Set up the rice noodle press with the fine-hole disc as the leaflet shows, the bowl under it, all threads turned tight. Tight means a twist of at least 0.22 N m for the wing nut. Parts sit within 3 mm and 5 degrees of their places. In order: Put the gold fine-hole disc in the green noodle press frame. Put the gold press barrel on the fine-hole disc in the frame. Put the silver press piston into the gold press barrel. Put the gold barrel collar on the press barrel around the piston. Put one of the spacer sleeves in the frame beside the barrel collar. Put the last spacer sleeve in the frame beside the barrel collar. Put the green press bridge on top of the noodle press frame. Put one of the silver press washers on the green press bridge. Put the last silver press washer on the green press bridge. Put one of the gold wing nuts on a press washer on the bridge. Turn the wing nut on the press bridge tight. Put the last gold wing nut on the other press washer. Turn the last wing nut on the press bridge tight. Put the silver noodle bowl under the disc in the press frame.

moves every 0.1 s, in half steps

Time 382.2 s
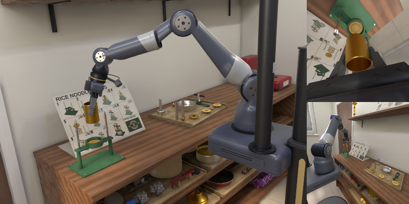C517 R428597528467594491526500404055e528512526

R496594490499480501500
R500578494500486500500
R503548497501492501500
R503518497
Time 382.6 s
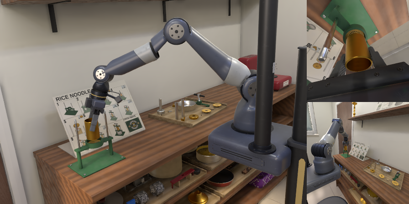C517 R427612527467594488535500406055e522519527

hold
R504496501
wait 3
R504494501
hold
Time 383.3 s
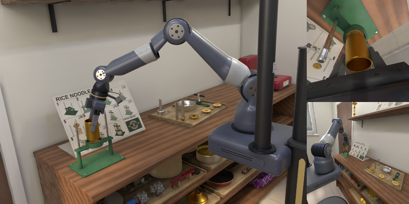C517 R427612527467594488535500406055e522519527

hold
hold
R503502500
R503508500499500499500
R503512500
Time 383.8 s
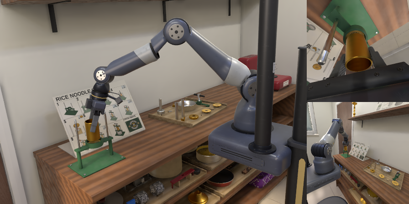C517 R428613527468594488535500406055e521520527

R504510501
R504508504
R503504506
R500500500
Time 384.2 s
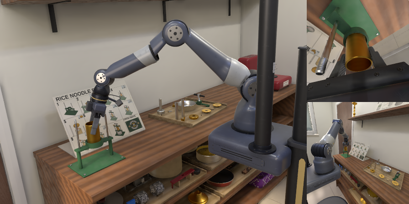C517 R428616527468594487535499406055e520521528

R499500496
R503500494
R508498497
R507500501
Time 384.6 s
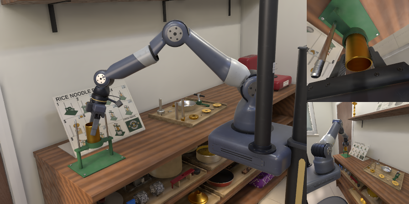C517 R428616527468594488535500406055e520521527

R503504503
hold
hold
hold
R503498500501500501513
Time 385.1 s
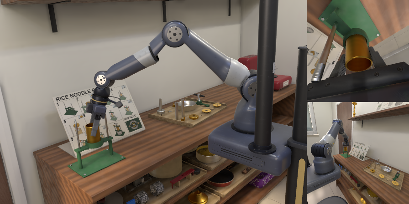C517 R428618527468594487535499406055e520522527

hold
hold
hold
hold
hold
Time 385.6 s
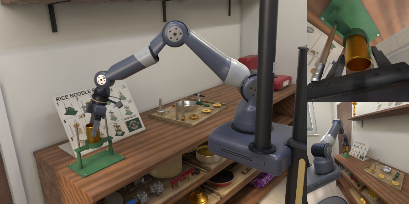C517 R428617527468594488535500406068e520521527

R503472500
R504444501
R507420510500504500500
R515408525499510499466
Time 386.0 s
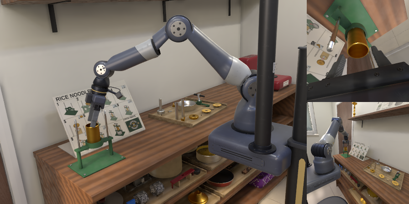C517 R429605529468594489533500406068e524517527

R531410555500516500500
R547426584500522500500
R559454604500526500500
R563478613500528500500
